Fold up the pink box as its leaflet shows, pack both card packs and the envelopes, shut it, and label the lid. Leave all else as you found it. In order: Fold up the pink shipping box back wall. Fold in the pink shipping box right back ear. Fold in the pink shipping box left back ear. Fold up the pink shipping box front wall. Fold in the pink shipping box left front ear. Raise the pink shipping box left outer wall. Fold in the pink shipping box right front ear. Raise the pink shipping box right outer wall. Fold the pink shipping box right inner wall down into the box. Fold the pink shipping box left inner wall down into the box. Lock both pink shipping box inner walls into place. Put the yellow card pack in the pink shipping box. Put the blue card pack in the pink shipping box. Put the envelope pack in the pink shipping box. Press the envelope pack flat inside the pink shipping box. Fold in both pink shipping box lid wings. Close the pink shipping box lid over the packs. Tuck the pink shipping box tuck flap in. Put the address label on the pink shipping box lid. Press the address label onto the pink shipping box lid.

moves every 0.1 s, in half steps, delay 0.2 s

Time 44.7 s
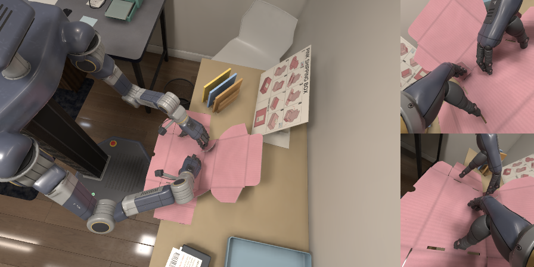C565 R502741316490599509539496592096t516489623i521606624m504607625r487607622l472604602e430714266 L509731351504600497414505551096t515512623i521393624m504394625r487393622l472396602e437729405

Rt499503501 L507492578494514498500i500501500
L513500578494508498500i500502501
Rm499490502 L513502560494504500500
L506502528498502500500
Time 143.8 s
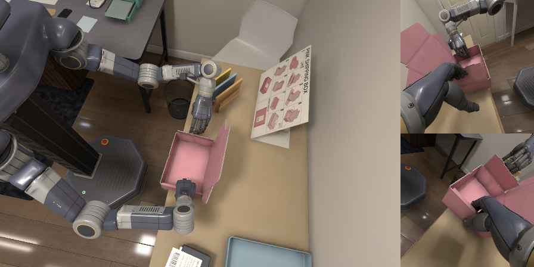C565 R498736290500600500503500600003t516550623i521569625m504566623r488563620l473567609e426698263 L510712361480598493507509599083t515503624i521404626m504405625r487403622l472404607e460698410

L498498500500500498500m500498500
hold
L498500498500502498500
L500502488504508492500m499497500
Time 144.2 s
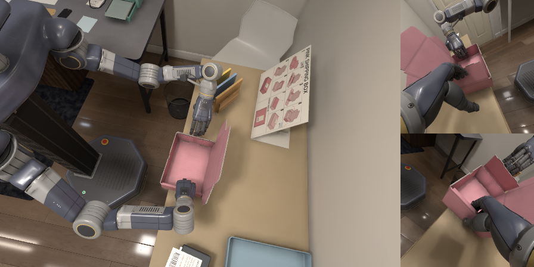C565 R498736290500600500503500600003t516550623i521569625m504566623r488563620l472568609e426698263 L510712360482598494509508599083t515503624i521405626m504405626r487403622l472404607e460697410

L504504478508514486500
L506504472510516484500i499498499
L506506470510516482500m500498499
L504506472510518482500i499497499
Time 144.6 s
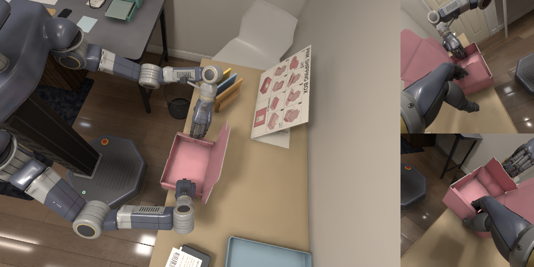C565 R498736290500600500503500600003t517550623i521569625m504566623r488563620l472568609e426698263 L512713357490600500519502598083t515503624i521405626m503404626r487403622l472404607e462695408

L504506474510516484500
L502504484506510490500
Li500497500
hold
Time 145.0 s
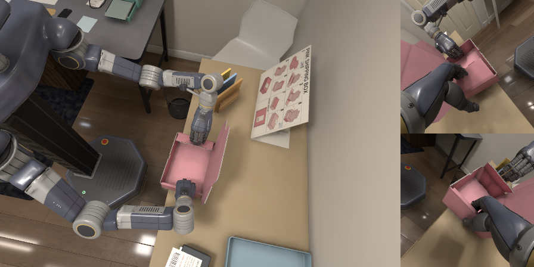C565 R498736290500600500503500600003t516550623i521569625m504566623r488563620l472568609e426698263 L513714352502600507529493595084t515503624i521405625m504403625r487403622l472404607e463693404

Li500497500m501500501
L498502498502498500500t500496500i500503500m500505501r500504500l500504502
L494516486508498498500t500495500i500504500r500505500l500505502
L490532474514500494500i500504500m500505500r500505500l500505502
L490542474514500494500t500496500i500504500m500505500r500505500l500505501
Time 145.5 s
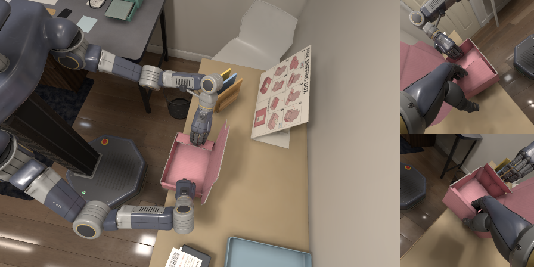C565 R498736290500600500503500600003t517550623i521569625m504566623r488562620l472568609e426698263 L513714351502600508529492595079t515500625i521406626m504405626r487406622l472407608e463693404

L492546482510500496500t500496500i500504500m500505500r500505500l500504500
L496546492506500498500t500496500i500504500m500505500r500505500l500504500
L496546498502498500500t500496500i500504500m500505500r500505500l500504500
L498540502496492502500t500496500i500504500m500505500r500505500l500505500
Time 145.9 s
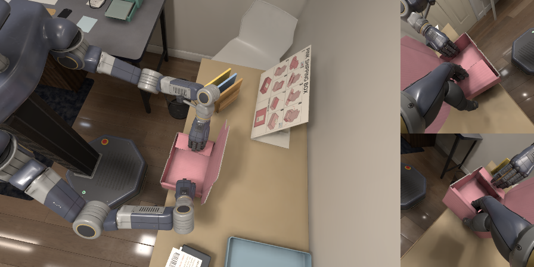C565 R498736290500600500503500600003t516550623i521569625m504566623r488563620l472568609e426698263 L512723346505599516529483594067t515495625i521412626m504413625r487412622l473414609e461696401

L498532508494488502500t500496500i500504500m500505501r500505500l500504500
L500524510490496502500t500496500i500504500m500505501r500505500l500504500
L500518510488506502500t500496500i500505500m500499501r500505500l500504500
L502516510488510502500t500495500i500505500m500498500r500505500l500504500
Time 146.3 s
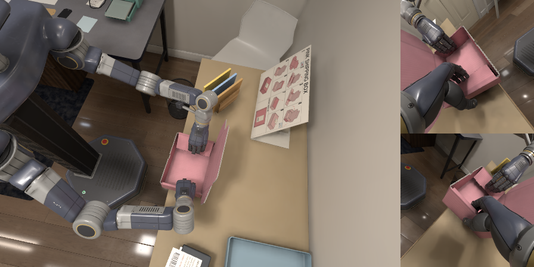C565 R498736290500600500503500600003t516550623i521569625m504566623r488563620l472568609e426698263 L512731346503599513524486596057t515491624i521417626m504420625r487418622l473420609e458701402

L502514508490510504500t500496500i500505500r500505500l500504500
L500512506492506504500t500495500i501500500r500505500l500504500
L500510506492504502500t500495500i500499500r500505500l500504500
L500510506494504502500t500495500r500502500l500504500
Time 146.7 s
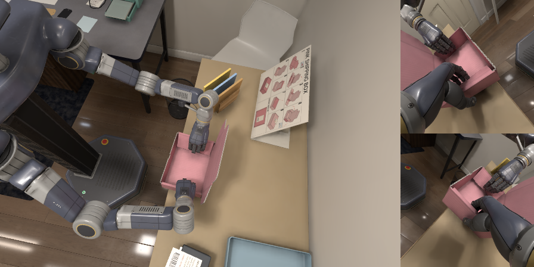C565 R498736290500600500503500600003t516550623i521569625m504566623r488563620l472568609e426698263 L512734347501600504531496595050t515485624i521422626m504419625r487425622l472425609e458701403

L498508506496502502500t500496500r500499500l500505500
L498506506t500496500r500499500l500505500
Rt498528483i499476491r501497499l500499500 L498506506t500496500l500505500
L498504506t500496500l500505500
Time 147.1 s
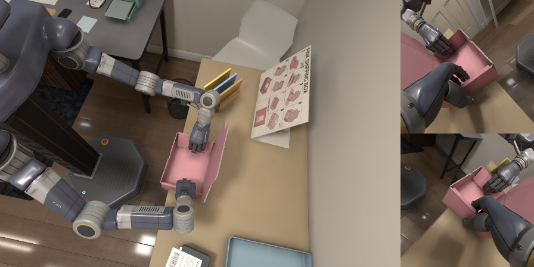C565 R498736290500600500503500600003t516550623i521569625m504566623r488563620l472568609e426698263 L513736348500600500533500594045t515480625i521420626m504419625r487426622l472431609e458702403

L498502506t500496500l500506500
Lt500496500l501500500
Rl500501500 L500502504t500496500l501499500
Lt500496500
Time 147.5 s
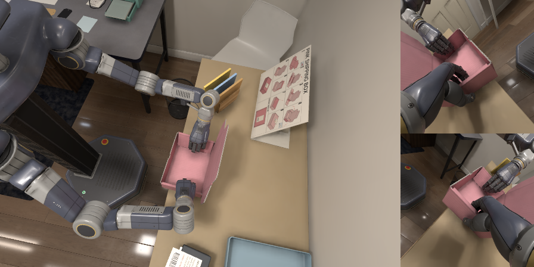C565 R498736290500600500503500600003t516550622i520569625m504566623r489563620l472567609e426698263 L513737349500600500533500594041t515475625i521420626m504419625r487425622l472435610e457702404

L498500504t499496500
Lt499496500
L496502504t500496500
Lt500496500
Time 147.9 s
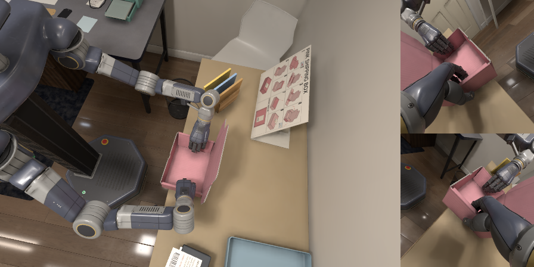C565 R498736290500600500503500600003t516550622i520569625m504566623r489563620l472568609e426698263 L513737349500600500533500594036t515470625i521420626m504419625r487425622l473433610e457702404

Lt500496500
L498500502t500500499i500501500l500491500
Lt502485494i500509499m500505499r500502500l500490499
L498498502t504470486i500518497m500509498r500504499
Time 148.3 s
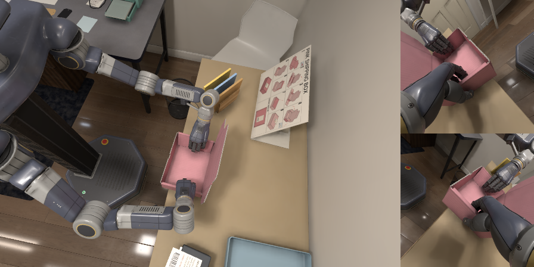C565 R498736290500600500503500600003t516550622i520569625m504566623r489563620l472568609e426698263 L513737350500600500533500595032t515467625i521420626m504419625r487425622l473432610e457703404

Lt505463480i500523495m500512498r500505499l500498500
Lt504468482m500508498r500499500
Lt504469482i499522494m500507498r501505499l500503500
Lt503470483m500507498l500502500
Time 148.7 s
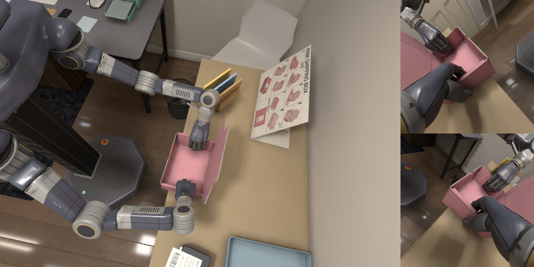C565 R498737289500600500503500600003t516549623i520568624m504566623r489563620l472568609e426698263 L513738350500600500532500595017t516458621i521426625m504426624r487428621l472423609e457703404

Li499519495l500502500
Lt504472485i499517495m500504500r500503500l500502500
Lm500503500
Li500516495m500504499r500503500l500502500
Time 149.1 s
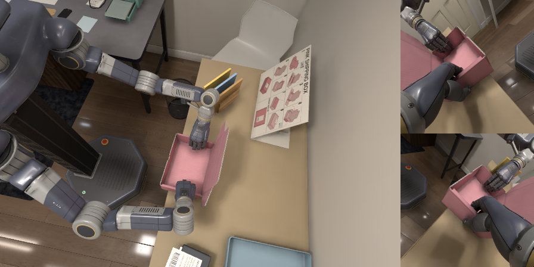C565 R498737289499600499504501600003t516548623i520567624m504565623r489562619l472568609e426698263 L513738351500600501532500595004t515452620i521433624m504433622r488432620l472426609e457703405

Lt504473485i500517495m500505499r500503500l500502500
Li499518494l500502500
Lr500503500l500502500
Lt504472483m501505498r500501500l500502500
Li500517494r500499500l500503500
hold
Lt504473484l501500500 B501500500
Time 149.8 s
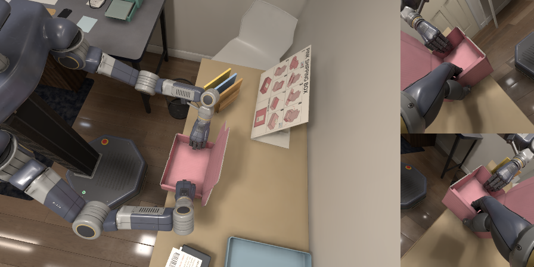C565 R498736289499600499504501600003t516548623i520567624m504565623r489562619l472568609e426698263 L513738351500600501532499595003t515452621i520434624m504434623r488434621l472431609e457703405

Rr500499500l500499500 Lr500502499l500498500 B508500500
Lr500503499l500498500 B519500500
Ll500500499 B528500500
Rt499530482l500501500 Lm500505497l500501500 B529500500
Lr500501500 B521500500
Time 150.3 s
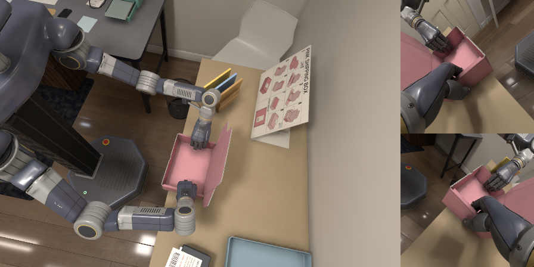C565 R502736288500600499504501600003t516548623i520567624m504565623r489562620l472567609e433698261 L517737350500600501532499595004t515452621i521434624m505434623r488435621l472430609e464702403

hold
Lt504473485
Lt504474485l500499500
Ri500479492m500495498l500499500
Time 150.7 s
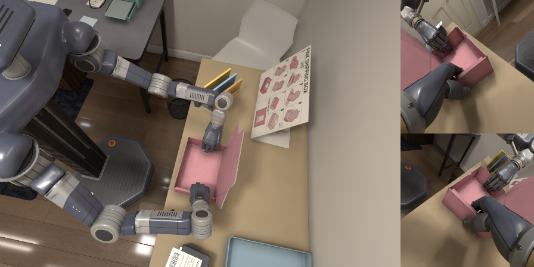C565 R511737286499600499504501600003t516548623i520567624m504565623r489562620l472568609e438699260 L526738348499600501532499595004t515452621i521434624m504434622r488435621l472431609e469703402

Lr500501500
Lm500506498l500501500
hold
Rl500501500 Lr500500499
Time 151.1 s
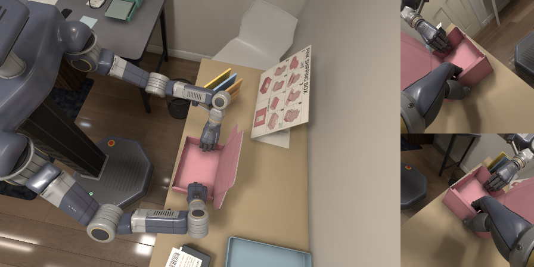C565 R510737286499600499504501600003t516548623i520567624m504565623r489562620l472568609e438698260 L525738348500600501532499595004t515452621i521434624m504434622r488435621l472430609e469702402

Lt503474485l500499500
Lm500506497r500501500
Rt499519491i500487496m500497499r499500500 Lt502484492i500510497m500503498
R500500510t500503499i500498500m500499500r500499500 Lt500497499i500502500m500501500r500501500l500501500
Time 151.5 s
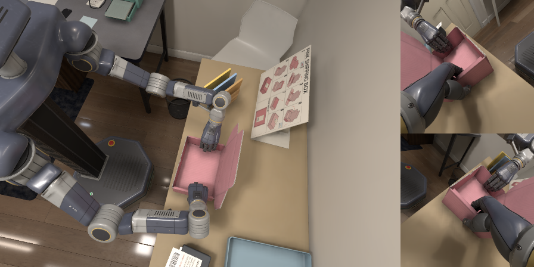C565 R510736286500600499504501600003t516548623i520567624m504565623r489562620l472568609e438698260 L525738348500600501532499595003t515452622i521434624m504434623r488434620l472431609e469703402

R498502510t500499500i500501500m500501500r500501500l500501500 L496494492t500501500i500499500m500499500r500499500l500499500
R498504508t500498500i500503500m500503500r501503500l500503500 Lt500501500i500497500m500497501r500497500l500498500
Rt500498499i500504500m500504500r500505500l500504500 L496494496t500501499i500496500m500496500r500495500l500496500
R498500504t499493499i500507500m500507500r500507501l500506500 L498494496t500507500i500493501m500493501r500493500l500494500
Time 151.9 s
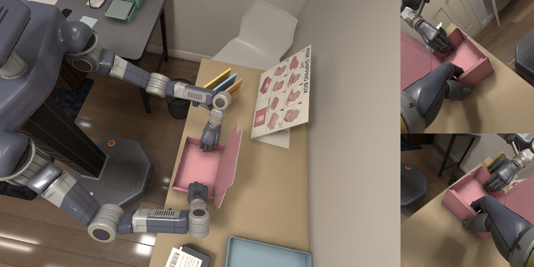C565 R510737287500600500503500600009t516543624i520569625m504566623r489563620l472570609e438699261 L525737348500600501532500595010t515457623i521433624m504433623r488434621l472430609e469702402

R498496502t499475500i500512501m500513502r499513501l500510500 L498492498t500522501i500490501m500489502r500490501l500492500
R498494502t499471499i500509501m500510502r499510501l500506500 L498492500t500527501i500493501m500492502r500494501l500496500
Rt500483500i501503500m500505501r499504501l501502500 L498494502t500516501i500498500m500498501r500498500
R498494500t500496501i501497500m500498501 L498494502t500505500i500503500m500503500r500501500l501500500
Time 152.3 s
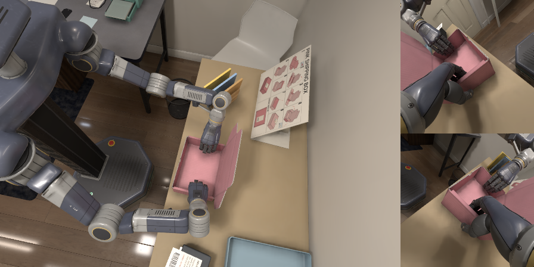C565 R510737288500600500503500600042t515522624i520580625m504578625r488576621l472579610e438699261 L525736347500600500533500595039t515477624i521422625m504422625r488424622l472422609e469702402

R498494500t500502501i500495500m500496501 L498494500i500503500m500503500
R498494500i500496500l500499500 L498494500
R498486500 L498486500
R498466500 L498466500
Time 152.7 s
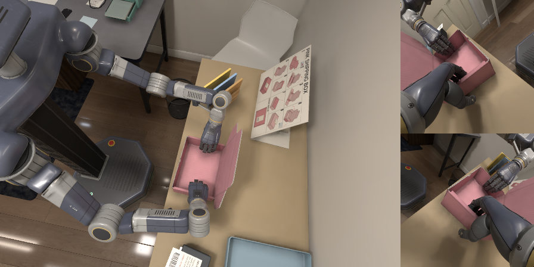C565 R510736288500600500503500600043t515518625i521576625m504576626r487575622l473578610e438698261 L525735347500600500533500595042t515482624i521425625m504425625r488425622l473422609e469702402

R498448502 L498448502
R496442502 L496442502
R496448498500504500500 L498448504500498500500
R490466490500514500500 L500466512500496500500
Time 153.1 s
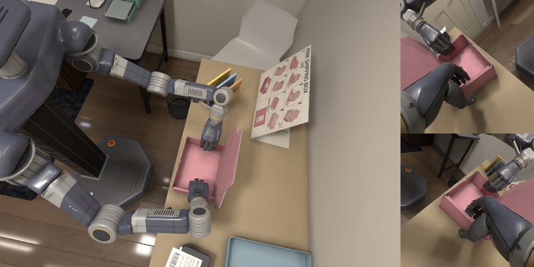C565 R510726288500600500503500600042t515518624i521575625m504575626r487575622l472578610e440695260 L524726347500600500533500595041t515482624i521425625m504425625r488425622l473422609e471699402

R486480482500522500500 L500480520500496500500
R486486480500524500500 L498486522500494500500
R488492484500520500500 L498494518
R492508492 L498510510500498500500
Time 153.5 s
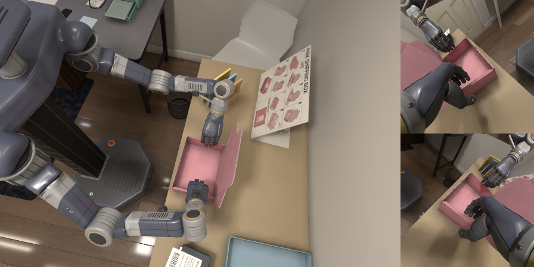C565 R508721284500600500517500599042t515518624i521575625m504575626r487575622l472578610e436697257 L525720351500600500529500596041t515482624i521425625m504425625r488425622l473422609e472698403

R498524498 L498522504
R500528500500500500500 L498526502
R498526502m500501500 L498526500
R498536500 L500534500
